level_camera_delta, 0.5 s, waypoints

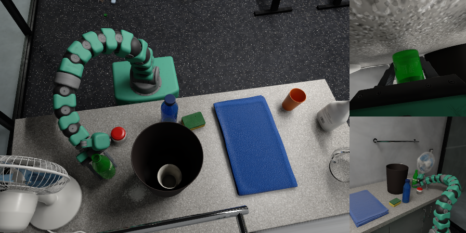R -226 1009 232, 60 49 -63, 73 -1 69, 61. Camera 1039, 4 90 43, 100 -4 0

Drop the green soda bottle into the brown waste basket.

R530312507500502500498
